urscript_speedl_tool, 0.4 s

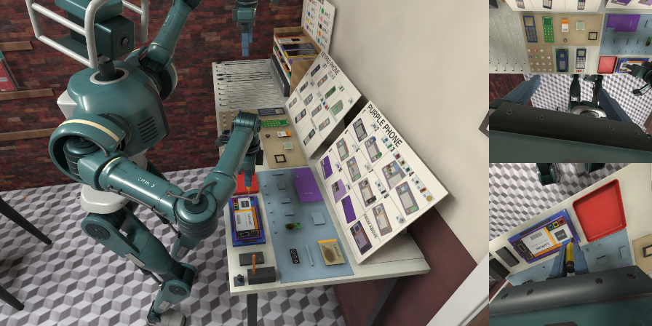R -1 677 706, 0 100 0, 11 0 99, 13. L 3 375 1029, 0 100 0, -11 0 -99, 110. Base. Camera 776, -1 65 76, 100 2 0

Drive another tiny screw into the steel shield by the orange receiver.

speedl(in_tool([0.000, 0.000, 0.000, -0.01, -0.01, -2.13]), a=5) # right
rq_move(255) # right
speedl(in_tool([0.000, 0.000, 0.000, 0.00, 0.00, 0.00]), a=5) # left
rq_move(0) # left
set_base([0.000, 0.000, 0.000])
